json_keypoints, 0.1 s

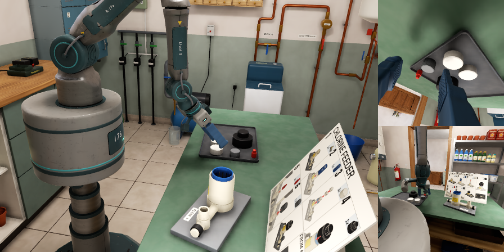R 520 66 888, 51 30 -80, -52 85 -2, 66. Camera 576 -982 1386, -13 91 -40, 99 16 3
{"arm": {"points": [458.5, 30.1, 984.4, 542.7, 29.3, 888.7, 497.6, 102.6, 887.0]}}

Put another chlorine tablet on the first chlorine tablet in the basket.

{"arm": {"points": [452.8, 74.8, 968.5, 535.5, 91.9, 873.0, 476.7, 154.8, 872.1]}}
